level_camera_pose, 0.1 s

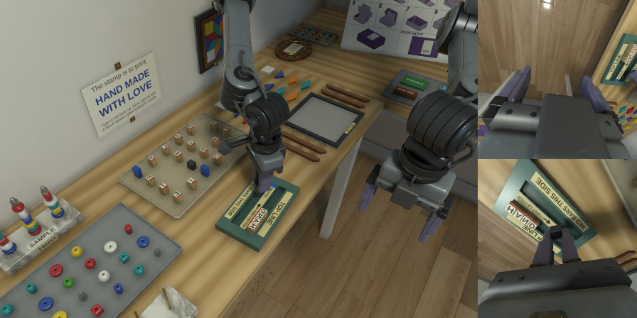R 52 644 556, -1 100 0, -36 0 93, 19. L 266 509 361, 0 100 0, -80 0 60, 94. Base. Camera 725, 0 71 70, 100 1 0
R513661389499600500464500593019 L566627340500600500420500560094 B500500500

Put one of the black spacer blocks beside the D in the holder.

R516662384500600500430500571011
